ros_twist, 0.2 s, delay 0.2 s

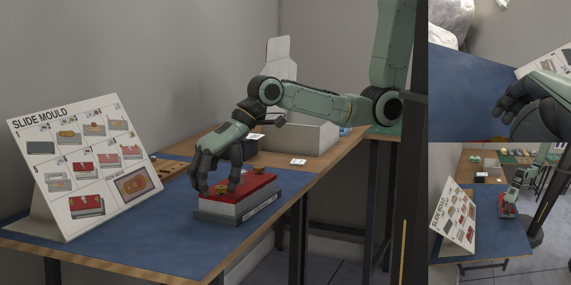R 101 516 88, 1 7 -100, 1 100 7, 53, tips 14 15 149, 31 88 150, 8 87 149, -13 48 79. Base. Camera -1152 1147 545, 87 -43 -24, -45 -89 0

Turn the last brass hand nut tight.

twist: {linear: {x: 0.000, y: 0.000, z: 0.000}, angular: {x: 0.00, y: 0.00, z: 0.00}}
gripper: {position: 0.044}
thumb: {thumb_x: 0.003, thumb_y: 0.016, thumb_z: -0.003}
index: {index_x: 0.000, index_y: 0.000, index_z: 0.000}
middle: {middle_x: 0.000, middle_y: 0.000, middle_z: 0.000}
ring: {ring_x: 0.000, ring_y: 0.000, ring_z: 0.000}
cmd_vel: {linear: {x: -0.001, y: 0.000}, angular: {z: 0.00}}
